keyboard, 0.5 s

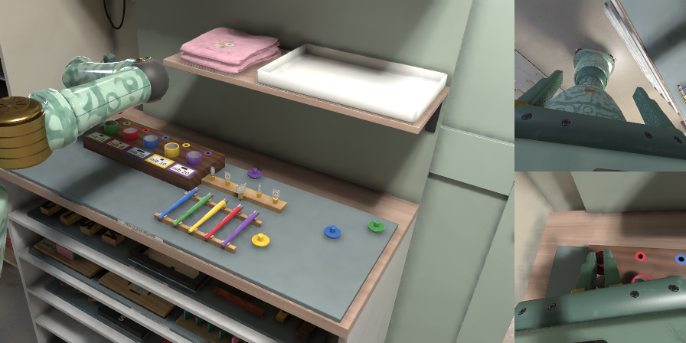R -380 615 1364, 20 67 72, 96 0 -27, 12. L -658 396 1011, 0 100 0, 99 0 12, 110. Base. Camera 1609, 2 52 85, 100 -5 0

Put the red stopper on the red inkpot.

R> d40 f13 s52 x12
